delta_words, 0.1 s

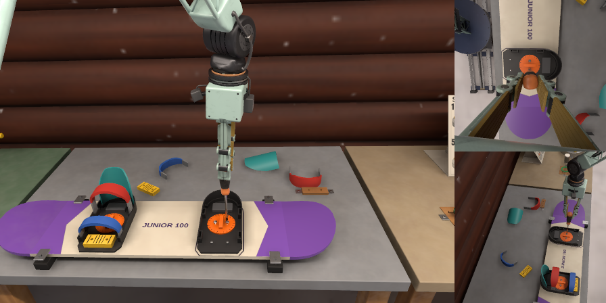R -19 469 712, -6 100 1, 17 0 99, 32. Camera 717, -2 51 86, 100 3 0

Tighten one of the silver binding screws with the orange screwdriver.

R right 1 down 5 near 1 cw 4 close 15
